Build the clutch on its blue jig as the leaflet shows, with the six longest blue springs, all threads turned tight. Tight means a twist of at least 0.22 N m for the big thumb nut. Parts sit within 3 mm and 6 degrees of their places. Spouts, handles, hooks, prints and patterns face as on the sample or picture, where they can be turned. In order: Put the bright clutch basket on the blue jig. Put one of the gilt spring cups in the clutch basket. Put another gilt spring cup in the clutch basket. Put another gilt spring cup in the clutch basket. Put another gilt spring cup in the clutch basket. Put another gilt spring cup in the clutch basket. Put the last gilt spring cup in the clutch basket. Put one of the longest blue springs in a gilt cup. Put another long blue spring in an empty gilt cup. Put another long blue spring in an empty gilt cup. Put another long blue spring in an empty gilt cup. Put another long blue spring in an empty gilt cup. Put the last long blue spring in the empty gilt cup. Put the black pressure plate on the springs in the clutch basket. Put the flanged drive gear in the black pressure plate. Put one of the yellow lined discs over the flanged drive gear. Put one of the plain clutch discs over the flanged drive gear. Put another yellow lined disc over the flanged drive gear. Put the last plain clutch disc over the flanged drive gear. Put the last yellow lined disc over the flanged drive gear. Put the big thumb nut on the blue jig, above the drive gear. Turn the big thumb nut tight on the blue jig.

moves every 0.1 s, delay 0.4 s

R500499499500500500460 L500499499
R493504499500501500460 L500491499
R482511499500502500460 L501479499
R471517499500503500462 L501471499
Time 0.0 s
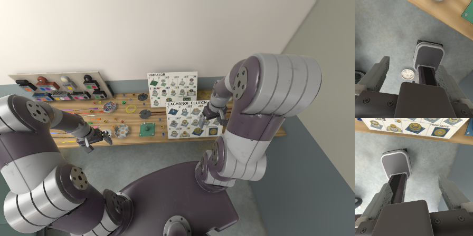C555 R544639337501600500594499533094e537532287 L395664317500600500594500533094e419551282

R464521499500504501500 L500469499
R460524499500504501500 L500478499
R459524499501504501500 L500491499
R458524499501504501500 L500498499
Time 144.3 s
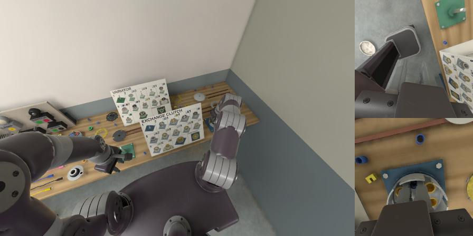C555 R577720398495599515595499532014e562611345 L433651287500600500521500598029e444536249

R499490499
R499481499
R499471498
R499463498500499500500
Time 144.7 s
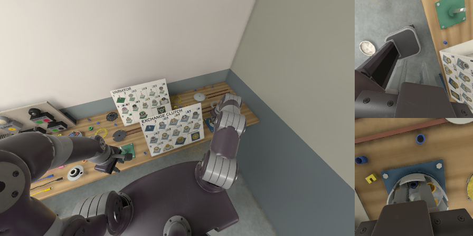C555 R577720398495599515595500532024e562611345 L433651286500600500521500598029e444536249

R499455498499496499500
R499449497498493499511
R499447497498490499500
R498446496498488498500
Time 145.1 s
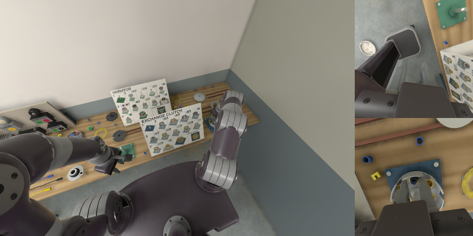C555 R577710398496599516595499532019e562600344 L433651286500600500521500598029e444536249

R494448493498488498500
R489450489498488498500
R481456482498488498500
R472465474497488498500
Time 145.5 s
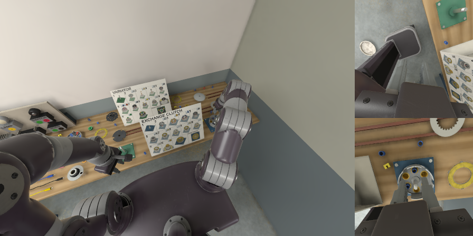C555 R577689398496599514590498543030e560583340 L433651286500600500521500598029e444536249

R466477468497488498500
R461487465498488499500
R460495464497488499500
R460499463497488499500
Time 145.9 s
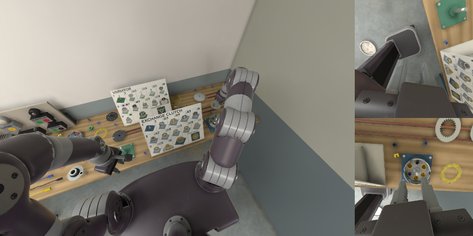C555 R572670394497599511582496557030e556570335 L433651286500600500521500598029e444536249

R460500464497488499500
R459500463497488499500
R459500463497488499500
R459499464498488500500
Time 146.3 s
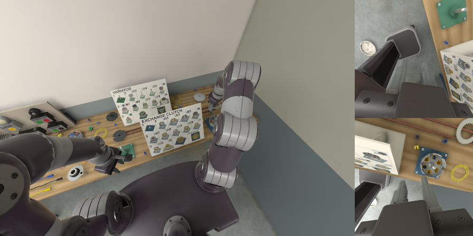C555 R557664380498600508570496571030e546558326 L433651286500600500521500598029e444536249

R459500464498488500500
R459500465497488500500
R457500468497488500500
R455500471497488500500
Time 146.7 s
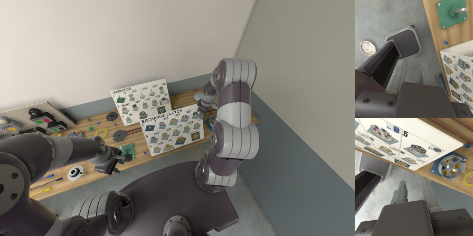C555 R539664365500600504557497582030e537552318 L433651286500600500521500598029e444536249

R454500474498488500500
R452500476499488501500
R451500479499488501500
R450499482499488501500
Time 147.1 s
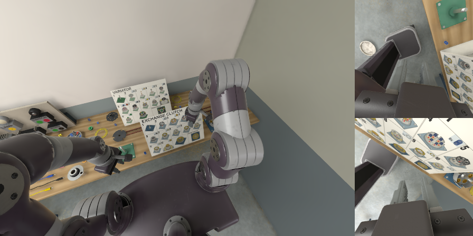C555 R521664351500600502541498591030e528548310 L433651286500600500521500598029e444536249

R450499484499488501500
R449500485499488501500
R448500485499488501500
R449500486500488502500
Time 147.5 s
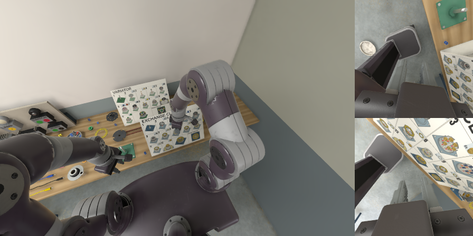C555 R500664341501600501524499597030e518548306 L433651286500600500521500598029e444536249

R449500486500488502500
R449502485499488501500
R450510486499488501500
R455520488500488501500
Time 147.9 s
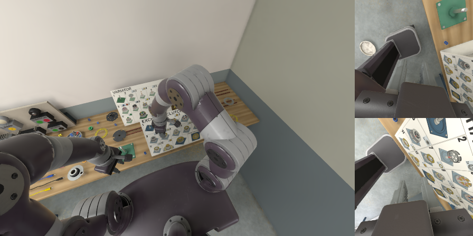C555 R475664333501600500504500600030e504551303 L433651286500600500521500598029e444536249

R464532490500488501500
R474542493500488502500
R486548496500488502500
R494551498500488501500
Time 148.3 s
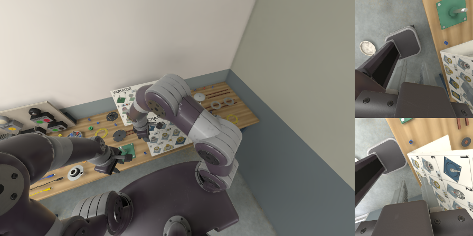C555 R456666328501600500488500599030e494556302 L433651286500600500521500598029e444536249

R498552499500488501500
R500551499500489501500
R500546500500490501500
R500537500500491501500
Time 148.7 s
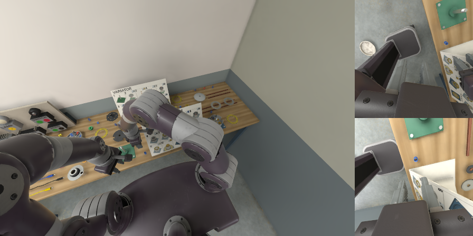C555 R444683325501600500470500595030e481570305 L434651286500600500521500598029e445536249

R501521500
R502507499501499501500
hold
hold
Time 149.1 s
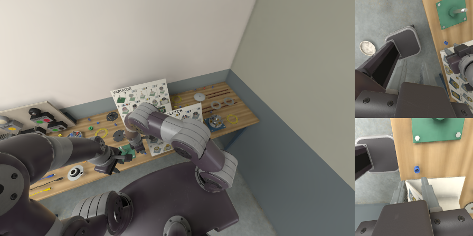C555 R443705325501600499454501589030e474587308 L433651286500600500521500598029e445536249

hold
hold
R501500500
R502500501
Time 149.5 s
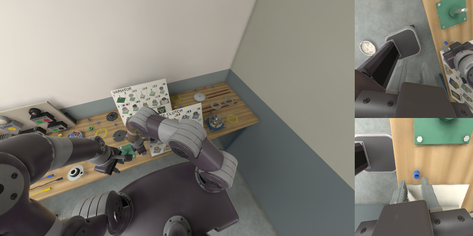C555 R443711325501600500451500587030e473591308 L433651286500600500521500598029e445536249

hold
hold
R501499499
hold
R500505500
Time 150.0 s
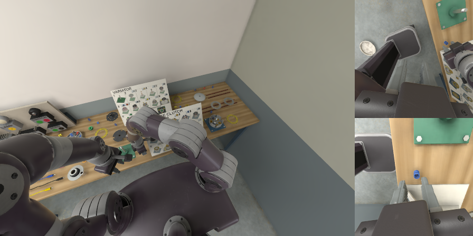C555 R444711325500600500451500587030e474592309 L433651286500600500521500598029e445536249

R498516503
R497521503
R498519502
R500516500501499501500
R501512500
R501508499
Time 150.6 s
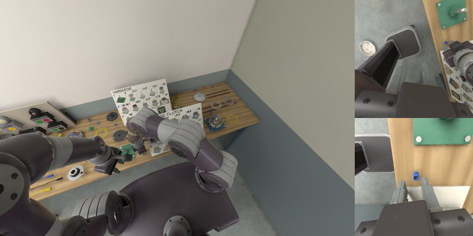C555 R443714326501600500451500587030e473595309 L433651286500600500521500598029e444536249

R500503500
hold
hold
R502499499500500500476
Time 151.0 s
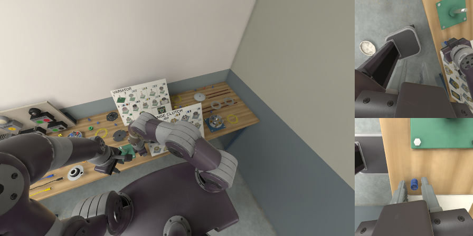C555 R443722326500600500450500587030e472602310 L434651286500600500521500598029e445536249

hold
hold
hold
hold
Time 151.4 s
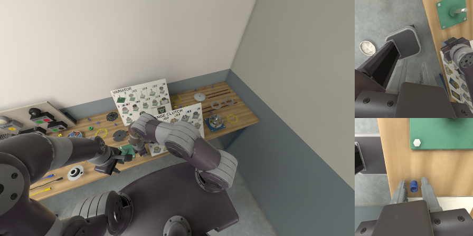C555 R442723326500600501450499587030e471603310 L433651286500600500521500598029e445536249

hold
R501491500
R501481500
R501471499500502500500
R502464499499503500500
R503455499499504500500
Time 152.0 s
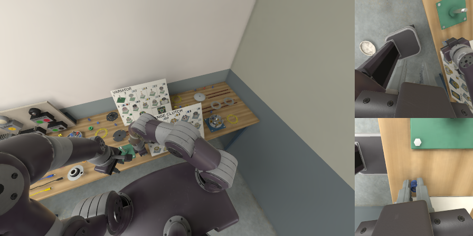C555 R443722326500600501450499587014e472602310 L434651286500600500521500598029e445536249

R507450500500505499500
R515451502500506499500
R525455504500506500500
R537465506500506500500
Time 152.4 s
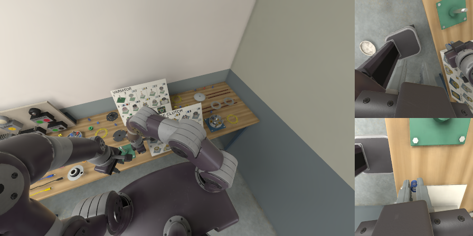C555 R443709326499600500453499588014e473592309 L433651286500600500521500598029e445536249

R547477508499506499500
R551488509499506499500e530482506
R552495509500505499500e529489506 Le499498502
R553499509500505499500
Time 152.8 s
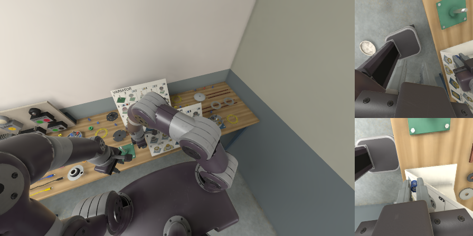C555 R450688328499600501461498592014e482573307 L434651286500600500521500598029e445536249

R554500510500506499500
R553501510500506499500
R553500510501505499500
R553499510501505499500
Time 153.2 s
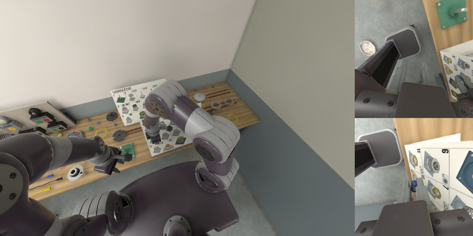C555 R475684332499600500469500595014e498563311 L433651286500600500521500598029e444535250

R553500510500506499500
R552500513500506498500
R552500516501506498500
R550500519501506499500
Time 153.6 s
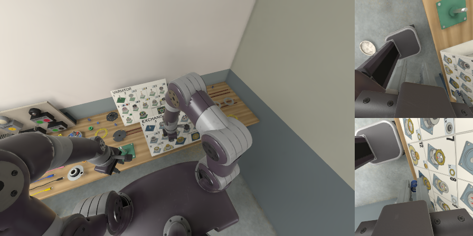C555 R495684336499600500476499597014e508561314 L433651286500600500521500598029e444535250

R550500521500506499500
R549499524500506499500
R547499527500505499500
R546499529500505499500
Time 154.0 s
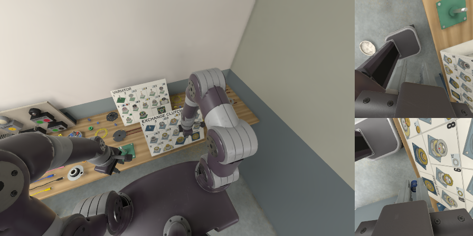C555 R517684342499600500485499599014e521560319 L433651286500600500521500598029e444535250

R545499531501506499500
R543499530501506499500
R544499530501505499500
R544499531501505499500
